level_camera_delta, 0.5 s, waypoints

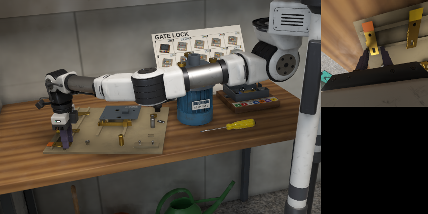R -350 634 1146, -1 100 0, 8 0 100, 34. Base. Camera 663, -2 41 91, 100 5 0

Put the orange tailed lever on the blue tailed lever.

R500501500500501500466 B499500500
